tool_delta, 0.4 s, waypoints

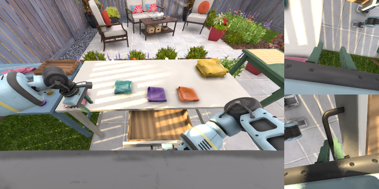R 126 654 83, -2 97 26, -3 -26 97, 12. L -289 450 277, 17 99 0, -1 0 -100, 45. Base. Head 0 52. Camera 1361, 0 78 62, 100 0 0

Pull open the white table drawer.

R500480497504500501488 L500501500 E501500
